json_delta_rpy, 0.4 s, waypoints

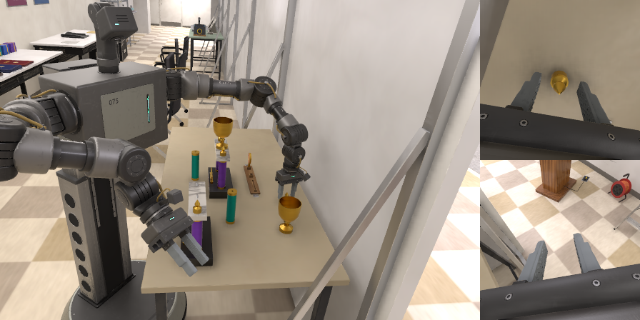R 616 -286 269, 82 -4 -57, 11 -97 22, 40. L 543 457 26, 0 0 -100, -56 -83 0, 55. Base. Camera 930 -713 786, -42 79 -45, 86 50 7

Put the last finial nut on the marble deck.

{"right": {"position": {"x": -0.1, "y": -0.3, "z": 0.1}}, "left": {"position": {"x": 0.4, "y": 0.4, "z": -11.9}, "rotation": {"roll": 0.0, "pitch": -0.2, "yaw": 0.0}}}
